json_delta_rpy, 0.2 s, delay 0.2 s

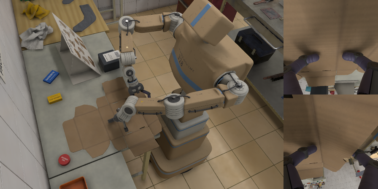R 346 -22 24, -17 49 -85, -98 -3 18, 59, tips 0 -38 138, 0 37 137. L 506 1 5, 0 -46 -89, 100 0 0, 47, tips 0 32 131, 0 -31 130. Base. Camera 728 680 1189, -28 -53 -80, -91 42 5

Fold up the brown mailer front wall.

{"right": {"position": {"x": 5.6, "y": 1.2, "z": 6.3}, "rotation": {"roll": -0.3, "pitch": -1.1, "yaw": -0.1}, "grip": 0.21, "thumb": {"thumb_x": 0.0, "thumb_y": 6.6, "thumb_z": -2.4}, "index": {"index_x": 0.0, "index_y": -9.9, "index_z": -3.1}}, "left": {"position": {"x": 0.0, "y": -0.3, "z": 0.0}, "grip": 0.40}}
